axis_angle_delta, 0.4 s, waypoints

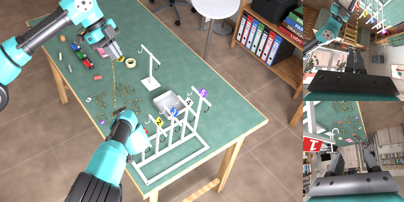R 604 21 1087, 35 69 -63, -89 45 0, 55. L 648 79 1389, 8 -63 -78, 99 11 1, 4. Camera 123 -528 2107, 49 42 -77, 67 -75 2

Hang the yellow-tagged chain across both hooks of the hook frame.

right position: 0.4 0.6 0.4; rotation: 0.85 -0.34 0.40 4.4
left position: -1.7 -0.9 2.6; rotation: -0.98 0.07 -0.17 0.4; gripper: 0.0
